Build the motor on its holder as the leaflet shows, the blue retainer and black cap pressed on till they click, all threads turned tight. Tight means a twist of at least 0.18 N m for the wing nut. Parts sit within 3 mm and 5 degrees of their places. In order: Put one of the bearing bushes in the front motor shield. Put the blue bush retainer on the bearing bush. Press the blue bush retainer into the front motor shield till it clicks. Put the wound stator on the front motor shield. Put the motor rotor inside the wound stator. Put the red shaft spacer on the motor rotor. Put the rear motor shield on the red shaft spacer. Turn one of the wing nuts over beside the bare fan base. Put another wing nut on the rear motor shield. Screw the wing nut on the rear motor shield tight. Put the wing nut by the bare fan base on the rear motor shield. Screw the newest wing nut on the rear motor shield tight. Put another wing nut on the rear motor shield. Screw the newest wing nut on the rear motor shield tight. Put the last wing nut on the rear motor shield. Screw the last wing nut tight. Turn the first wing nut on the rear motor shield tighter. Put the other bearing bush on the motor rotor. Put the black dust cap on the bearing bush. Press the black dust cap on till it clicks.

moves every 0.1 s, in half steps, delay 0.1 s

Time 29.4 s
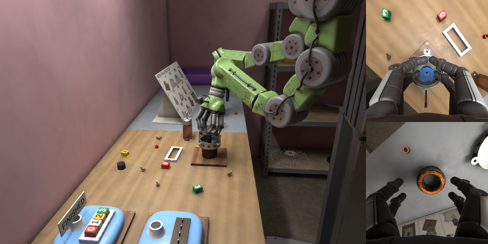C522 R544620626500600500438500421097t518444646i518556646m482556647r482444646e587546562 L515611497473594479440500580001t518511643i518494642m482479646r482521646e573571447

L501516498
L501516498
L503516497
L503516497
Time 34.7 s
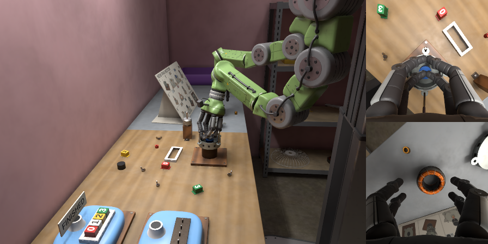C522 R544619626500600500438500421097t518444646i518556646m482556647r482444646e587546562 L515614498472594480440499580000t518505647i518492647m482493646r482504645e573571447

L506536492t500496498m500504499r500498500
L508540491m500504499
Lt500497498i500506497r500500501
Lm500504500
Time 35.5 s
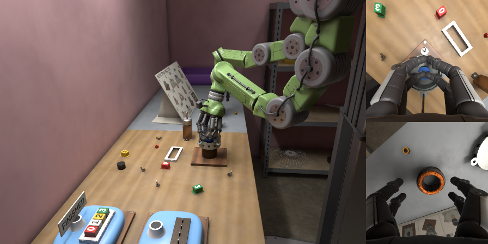C522 R544619626500600500438500421097t518444646i518556646m482556647r482444646e587546563 L514615498472594481440498580000t518505647i518493647m482491644r482503642e573572448

R486524491 L509496492m500502501
R488534493 L508464494i500504498r500501502
R494536492 L507434495
R499532494 L505416494
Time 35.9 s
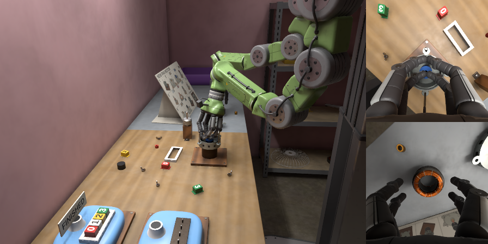C522 R542625625500600500438500421097t518444646i518556646m482556647r482444646e586548563 L515612498474594480440500580000t518505646i518493647m482492645r482506645e573571448

R502526494 L500420487500498500500
R503514497 L482440465504492495500t500502499i500500499m500498500r500502500
L465464438508486491500t500509500i500493500m500492501r500509501
R500500497 L452484417510480488500t500513500i500488500m500488501r500513501
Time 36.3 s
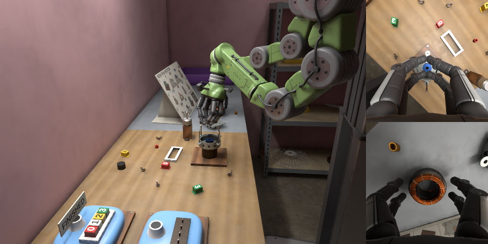C522 R542630624500600500438500421097t518444646i518556646m482556647r482444646e585549563 L514597495474595480438500579000t518506646i518493646m482492645r482507645e572565448

L447496407511478486500t500511501i500489501
L446500404511478486500m500494501r500506501
L449500404513478487500i500498500m500499500
L449500404515478489500t500499500
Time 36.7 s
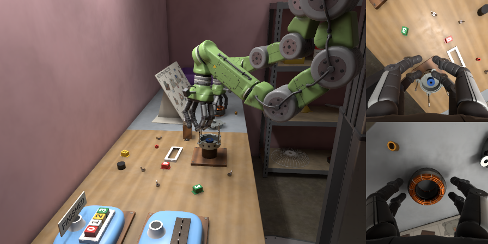C522 R541630624500600500438500421097t518444646i518556646m482556647r482444646e585549563 L504595477487598486427500569021t518519646i518482647m482481647r482518646e568564442

L451502405513478490500t500499500
L453502409513480490500r500499500
L457500420512482492500m500501500
L467500439508486494500i500501500
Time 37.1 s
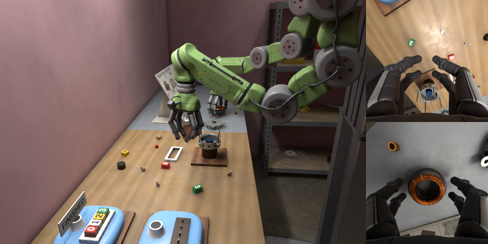C522 R542630624500600500438500421097t518444646i518556646m482556647r482444646e585549563 L494595458497600495418500557021t518518647i518482646m482481646r482519646e563562437

L480500458505490497500m500501500r500499500
L491500477
hold
hold
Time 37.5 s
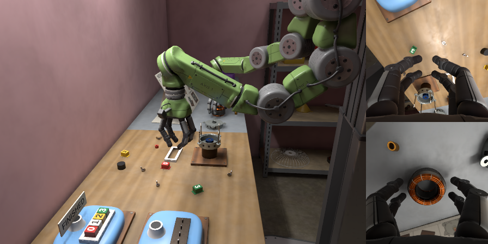C522 R541630624500600500438500421097t518444646i518556646m482556647r482444646e585549563 L489596449500600500414500550020t518518647i518482646m482482646r482518646e559561434

L503498500
Rt500504500i500497500m500497500r500503500
Rt500510500i500491500m500491500r500509500
Rt500513500i500488500m500488500r500512500
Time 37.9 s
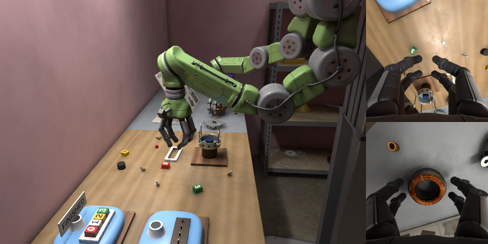C522 R542630624500600500438500421097t518444646i518556646m482556647r482444646e585549563 L489595449500600500414500550020t518518647i518482646m482482646r482518646e559561434

Rt500509500i500488500m500488500r500513500
Rt500505500i500488500m500488500r500512500
Rt500499500i500488500m500488500r500512500
Rt500491500i500501500m500488500r500503500
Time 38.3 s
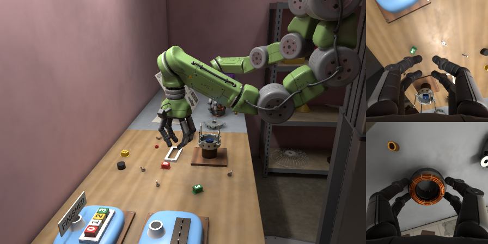C522 R542630624500600500438500421072t518456647i518544646m482542646r482458646e585549563 L489595449500600500414500550020t518518647i518482646m482482646r482518646e559561434

Rt500503500i500488499m500489499r500512499
Rt500515499i500475496m500476495r500526495
Rt500525497i500464491m500466490r500537490
Rr500537490
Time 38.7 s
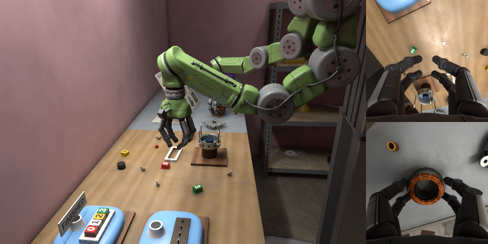C522 R541630624500600500438500421070t518455647i518541647m482538647r482459647e585549563 L489596449500600500414500550020t518518647i518482646m482482646r482518646e559561434

Rt500520497i500465491
R501498498
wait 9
R503476497
R501454496
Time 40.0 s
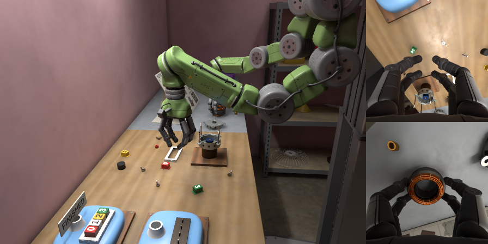C522 R541630624500600500438500421068t519456647i518540646m482537646r482460646e585549563 L489596449500600500414500550020t518518647i518482646m482482646r482518646e559561434

R496428483502498501500
R493416461500496500500
R487428427500492500500
R480448398500488500500
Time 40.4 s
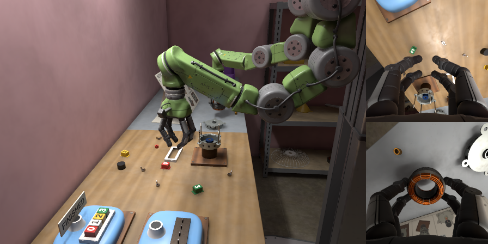C522 R541618619500600500440500420068t519456647i518540646m482536646r482460646e587548559 L489595449500600500414500550020t518518647i518482646m482482646r482518646e559561434

R477462383500486500500
R475462382500486500500
R477464383500486500500
R477466383497486500500e523494447
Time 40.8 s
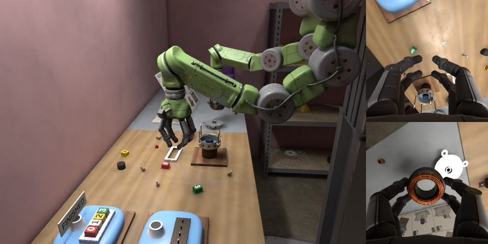C522 R536611596500600501448501415068t519456647i518540646m482536646r482460646e592549544 L489596449500600500414500550020t518518647i518482646m482482646r482518646e559561434

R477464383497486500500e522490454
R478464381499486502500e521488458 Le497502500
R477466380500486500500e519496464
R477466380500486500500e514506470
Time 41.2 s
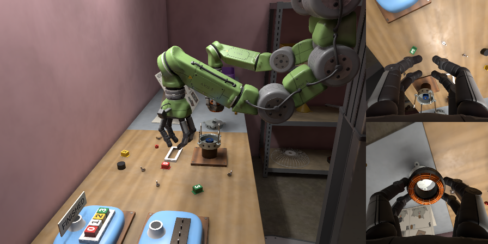C522 R532605571500600500457500410068t519456647i518540646m482536646r482460646e598548533 L489596449500600500414500550020t518518647i518482646m482482646r482518646e559561435

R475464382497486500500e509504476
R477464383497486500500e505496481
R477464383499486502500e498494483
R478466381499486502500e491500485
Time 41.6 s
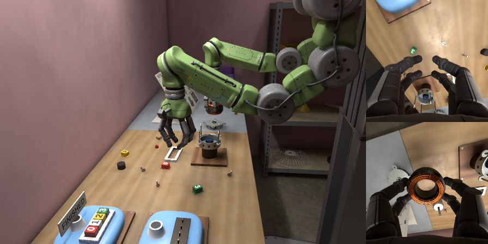C522 R527599547500600501466501406068t519456647i518540646m482536646r482460646e601548528 L489596449500600500414500550020t518518647i518482646m482482646r482518646e559561435

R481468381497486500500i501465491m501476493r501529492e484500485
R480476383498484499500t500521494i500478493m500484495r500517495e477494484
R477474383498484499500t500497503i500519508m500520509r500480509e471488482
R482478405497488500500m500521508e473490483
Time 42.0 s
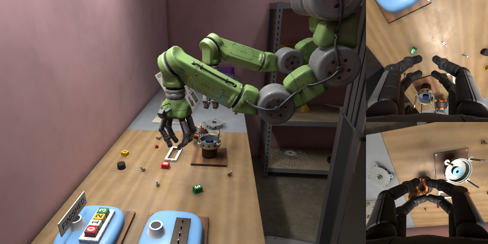C522 R522593523500600501476501403004t519483642i518503637m482507639r482494639e598548524 L489595449500600500414500550020t518518647i518482646m482482646r482518646e559561435

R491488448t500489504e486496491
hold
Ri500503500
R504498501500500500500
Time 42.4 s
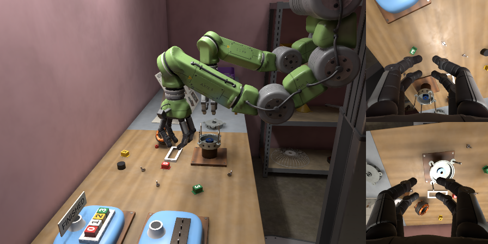C522 R520591513500600500479500402039t519472646i518527647m482527646r482473647e595546522 L489596449500600500414500550020t518518647i518482646m482482646r482518646e559561435

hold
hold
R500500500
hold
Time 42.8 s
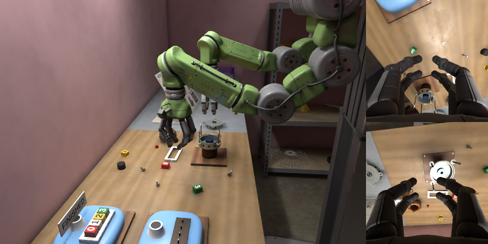C522 R520591513500600500479500402040t519472646i518528647m482528646r482473647e595546522 L489596449500600500414500550020t518518647i518482646m482482646r482518646e559561435

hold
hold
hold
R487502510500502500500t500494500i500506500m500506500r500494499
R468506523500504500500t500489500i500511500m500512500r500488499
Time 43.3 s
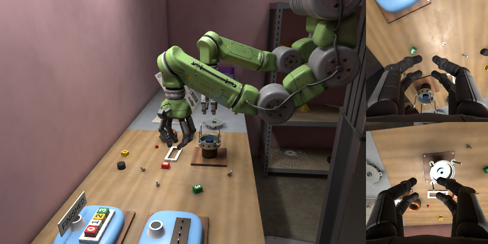C522 R520591513500600500479500402040t519472646i518528647m482528646r482473647e595546522 L489596449500600500414500550020t518518647i518482646m482482646r482518646e559561434

R444510540499506502500t500484500i500516500m500516500r500484500
R428514550499510502500t500483500i500518500m500518500r500482500
R418516559502512501500t500482500i500519500m500518500r500481500
R412516563502512501500m500513500
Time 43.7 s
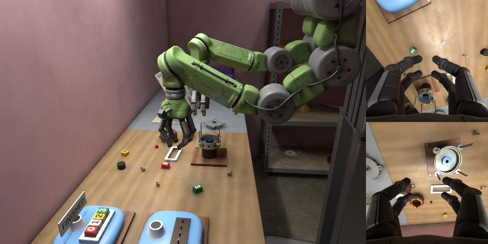C522 R510593521500600500475500403071t519456647i518543647m482543647r482457647e585546523 L489596449500600500414500550020t518518647i518482646m482482646r482518646e559561435

R408518565500512503500
R410518563500512503500
R414526561500512503500
R422534557500510503500
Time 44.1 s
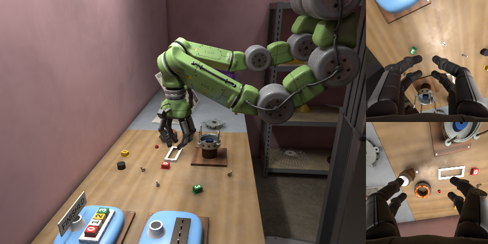C522 R493597532501600500468500405095t519444647i518555647m482555647r482445647e566544528 L489596449500600500414500550020t518518647i518482646m482482646r482518646e559561434

R440546544500508503500
R459552531502506504500
R476560517
R487562510
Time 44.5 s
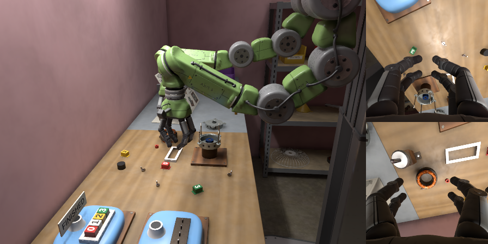C522 R477607543501600500461500408096t519444647i518556647m482555647r482444647e553541532 L488596449500600500414500550020t518518647i518482646m482482646r482518646e559561434

R496556505
R500542500
R501522498
R503508500
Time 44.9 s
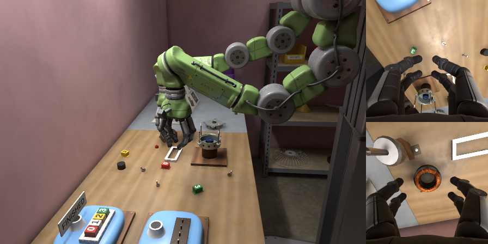C522 R475618544500600500461500408096t519444647i518556647m482555647r482444647e550542533 L489596449500600500414500550020t518518647i518482646m482482646r482518646e559561434

hold
hold
R503498500500502500500
hold
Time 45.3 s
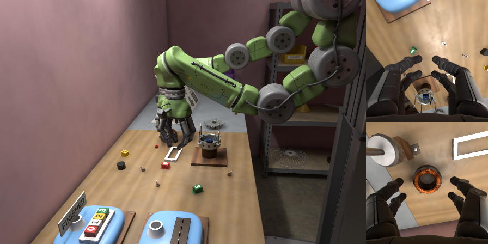C522 R475619544500600500461500408096t519444647i518556647m482555647r482444647e550542533 L489596449500600500414500550020t518518647i518482646m482482646r482518646e559561434

R503510500
R501530498
R503546497
R504550498
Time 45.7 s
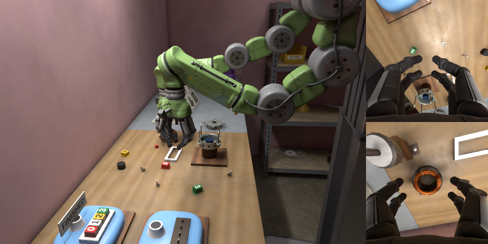C522 R474622544500600500460500408096t519444647i518556647m482555647r482444647e549542533 L489596449500600500414500550020t518518647i518482646m482482646r482518646e559561434

R504538498
hold
R503502500
hold
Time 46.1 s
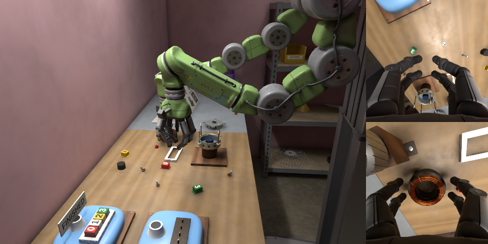C522 R475630544500600500460500408096t519444647i518556647m482555647r482444647e547542533 L488596449500600500414500550020t518518647i518482646m482482646r482518646e559561434

hold
Rt500508500i500495500m500494500r500506500
R503498500498500499500t500513500i500489500m500489500r500511500
Rt500512500i500488500m500488500r500512500
